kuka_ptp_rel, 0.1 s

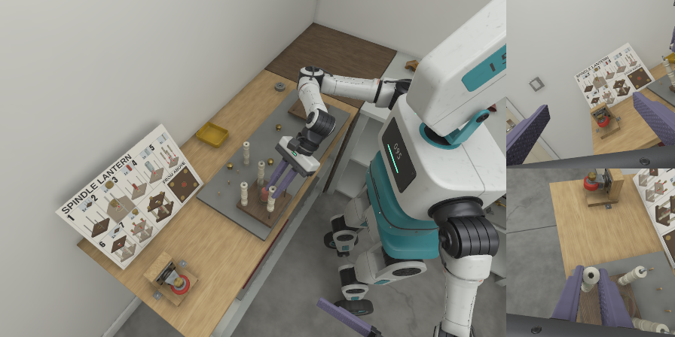R joints 85 22 -72 112 -115 86 51, 480 33 235, 45 33 -83, 58 -81 0, 23. L joints -10 35 58 116 108 -75 114, 418 418 315, 83 -55 -7, -53 -75 -40, 128. Torso joints 396. Base. Camera 553 500 1012, -1 -58 -82, -100 0 2

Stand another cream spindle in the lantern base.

R: PTP_REL {A1 -1.98, A2 0.46, A3 -1.55, A4 0.44, A5 -2.45, A6 -1.52, A7 0.29}
R: GRIP(8.4)
